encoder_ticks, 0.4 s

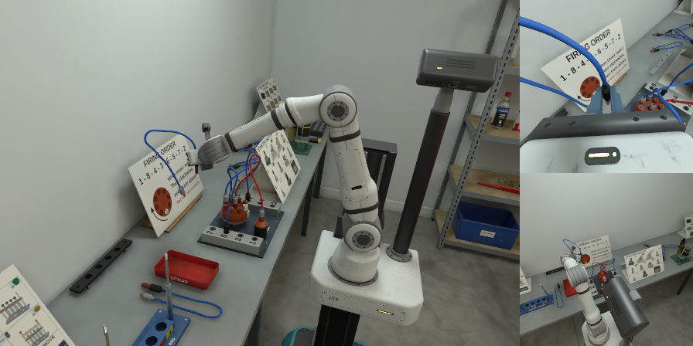R joints 82 14 109 106 -44 -75, -6 -593 1148, -59 -60 -55, -71 70 -1, 13. Torso joints 490. Base. Camera 1069 -61 1716, -86 -24 -45, -30 95 6
2981,2206,3287,3249,1553,1194,13,490,0,0,2048

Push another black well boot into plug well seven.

2979,2207,3287,3248,1551,1195,0,490,-64,0,2048
